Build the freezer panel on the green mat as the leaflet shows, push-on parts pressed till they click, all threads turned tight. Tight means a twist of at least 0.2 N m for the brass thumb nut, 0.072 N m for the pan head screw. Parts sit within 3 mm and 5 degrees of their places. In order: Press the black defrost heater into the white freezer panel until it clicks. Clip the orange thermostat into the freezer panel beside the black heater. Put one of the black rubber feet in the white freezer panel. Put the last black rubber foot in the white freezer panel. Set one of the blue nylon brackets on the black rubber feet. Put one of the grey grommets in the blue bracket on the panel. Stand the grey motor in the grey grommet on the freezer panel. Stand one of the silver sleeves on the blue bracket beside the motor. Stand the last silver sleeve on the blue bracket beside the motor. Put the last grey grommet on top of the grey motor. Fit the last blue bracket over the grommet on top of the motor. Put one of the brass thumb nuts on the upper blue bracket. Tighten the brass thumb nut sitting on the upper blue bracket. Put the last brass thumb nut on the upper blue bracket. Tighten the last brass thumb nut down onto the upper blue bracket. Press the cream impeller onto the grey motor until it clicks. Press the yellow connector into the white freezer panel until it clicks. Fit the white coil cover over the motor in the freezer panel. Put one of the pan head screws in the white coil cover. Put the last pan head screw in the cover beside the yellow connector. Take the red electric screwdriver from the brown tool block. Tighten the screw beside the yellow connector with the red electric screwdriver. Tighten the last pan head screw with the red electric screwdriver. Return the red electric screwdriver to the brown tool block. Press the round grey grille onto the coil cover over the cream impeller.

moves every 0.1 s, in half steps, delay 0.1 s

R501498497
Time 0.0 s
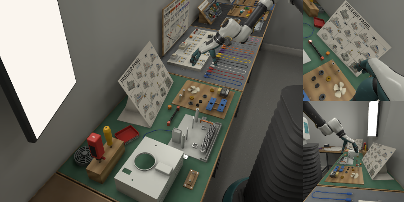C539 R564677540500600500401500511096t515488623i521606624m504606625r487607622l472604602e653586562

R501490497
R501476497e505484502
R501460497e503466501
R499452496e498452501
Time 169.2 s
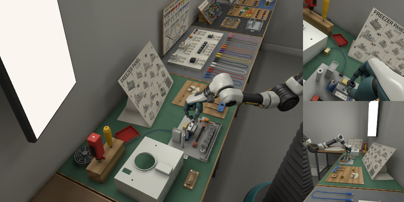C539 R540700464493599488411500545006t516534624i516564625m506545563r490542556l478541551e641678469

R502508500
R502508500
R502506498
R502506498
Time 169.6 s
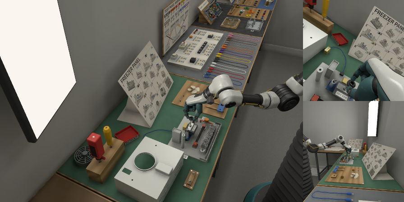C539 R540702465493599488411500545006t516534624i516564625m506545563r490542556l478541551e641679469

hold
hold
hold
R504514498
R504532498
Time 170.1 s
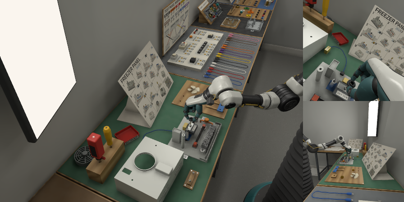C539 R540703464493599488411500545006t516534624i516564625m506545563r490542556l478541551e642679469

R504544498
R502538500
R504530500
R502516500
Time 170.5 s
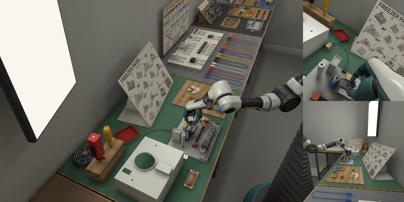C539 R540711464494599487411500545007t516532624i515565625m506545563r490542556l478541551e644680469

R502506498t500507498i501491498r500501500
hold
hold
hold
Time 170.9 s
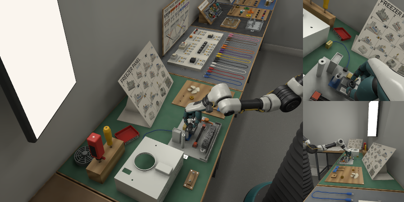C539 R540713464493599488411500545009t515531624i515566625m506545563r490543556l478541551e644680469

Rt500504499i501495499
Rt500501500i500499500
Rt500498500i500502500
Rt500496500i500504500
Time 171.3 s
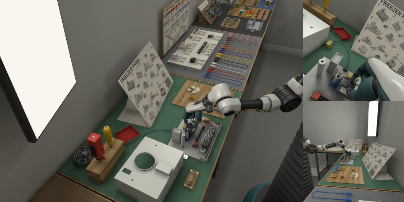C539 R540713464493599488411500545010t515530625i515566626m506545563r490543556l478541551e644680469

Rt500492500i500507500m500500502r500499502l500499501
Ri500505500m500500506r500500504l501497503
Ri500502500r500499504l500498505
Ri500499500m500500506
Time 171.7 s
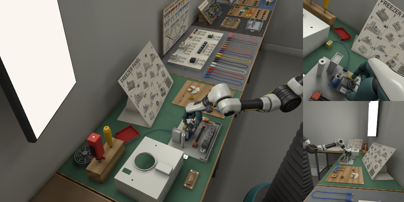C539 R540713464493599488411500545021t515523625i515573626m506544567r490542559l479539553e644680469

Rm500499505r500497504l500500502
Rr500498504l500501503
R502486498m500499503r500499505
R502466498m500500502r500500502
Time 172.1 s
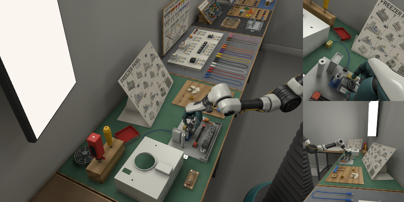C539 R540713464493599488411500545021t515522625i515572626m506543572r490540564l478539557e644680469

R502460498r500500502l501500501
R502472500
hold
Rl500499501
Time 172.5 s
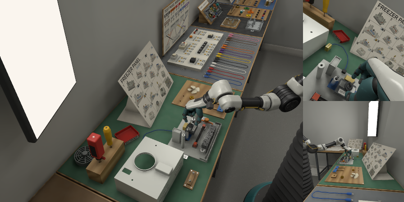C539 R540708464493599488411500545021t515522625i515572626m506543574r490540566l479540559e643680469

hold
R504496498
Rt500496501i500505501m500500505r500500501
Rt500486502i501516502m499502520r500498512l501499504
Rt500475500i501525500m497523542r499508537l501501526
Rt500471498i504524498m497555545r497542553l497524546
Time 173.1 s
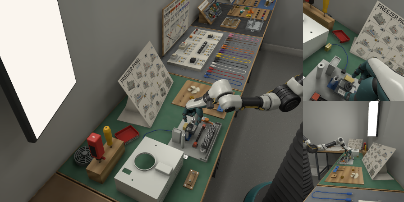C539 R540708465493599488411500545034t515514626i515582628m506543587r490538573l479538562e643680469

Rt500478497i505519497m499554530r498568541l492559540
Rm500541509l492563517
Rm501518500r500525501l496539498
Rr500509498l500516493
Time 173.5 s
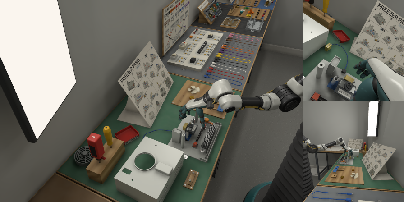C539 R540708464494599488411500545096t515488623i520605625m504601626r488602623l472595607e643680469

hold
Rl500503498
Rl500501500
Rr500501500
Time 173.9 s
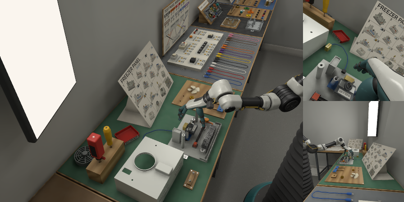C539 R540708465493599488411500545096t515488623i521604625m504606625r487606621l472604602e643680469

hold
Rl500501500
hold
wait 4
R516490527502500498500t500515502i500489501m500490500r500489500l500491504
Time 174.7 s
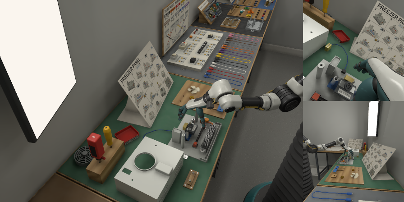C539 R540708464493599488411500545096t515488623i521604625m504606625r487607622l472603603e643680469

R531484559504500498500t500517502i500488501m500488500r500488500l500490505
R546478594504500498500t500515501i500488500m500489500r500488500l500489505
R555476609504500498500t500509500i500491500m500488500r500488500l500487502
R558476617504500498500t500509500i500490500m500488500r500488500l500488501
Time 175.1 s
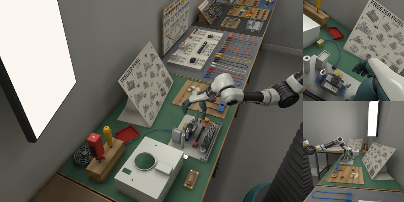C539 R547705480495599490411500545071t515505625i521590626m504592626r488592622l472589609e648682484

R556480617504500496500t500511500i500489500m500488500r500488500l500490500
R559494611504500496500t500509500i500490500m500489500r500489500l500497500
R567506602504500496500t500503500i500499500m500498500r500495500l500501500
R592514576506500497500t501520496i500490498m500493498r500496500l500499500
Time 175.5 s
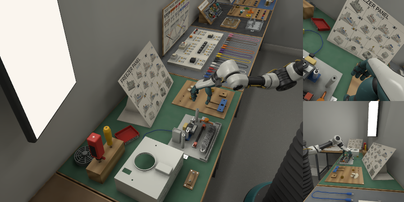C539 R558704501496600493411500545048t515516625i521578626m504579626r488578622l472580609e659677512

R612514552508500497500t500503499i500496499m500498499l500499500
R624516529508498495500t501518496i500487498m500492499
R621522518508498495500t500491501i500503501m500500501
R591538510t500492501
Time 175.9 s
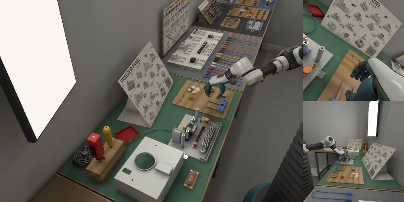C539 R581708510499600498410500545028t516529623i521570624m504574625r488577622l472579609e676663536

R556554505504500496500
R524546502
hold
hold
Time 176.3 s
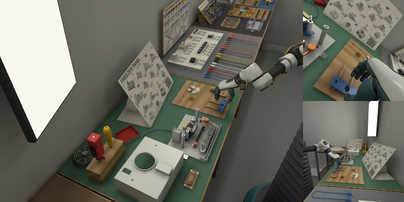C539 R588715511500600500410500545044t515517624i521576626m504576625r488577622l472579609e683664535

hold
hold
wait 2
R498498496
R496498496
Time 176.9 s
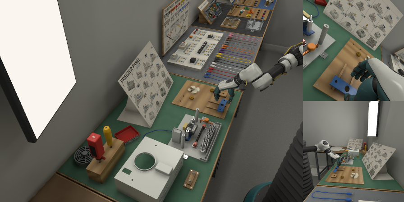C539 R588715511500600500410500545044t515517624i521576626m504576625r488577622l472579609e683664535

hold
hold
hold
R500516496
R501530494
